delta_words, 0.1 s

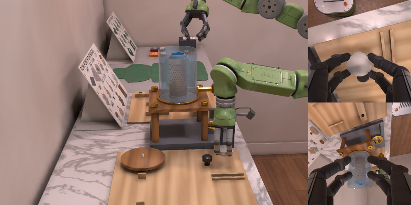R 145 358 1715, -19 82 -55, 95 0 -32, 31, tips 19 -24 146, 18 23 146, -18 24 146, -18 -24 147. L 201 627 1239, 0 100 0, -26 0 -96, 32, tips 20 22 146, 18 -25 146, -18 -25 146, -18 22 145. Base. Camera 697, -1 35 94, 100 4 0

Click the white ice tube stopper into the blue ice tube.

R right 0 open 1t500500500i500500500m500499500r500501500 L left 3 up 5 away 1 close 15t499468483i500546473m500545474r500457475 B500500500
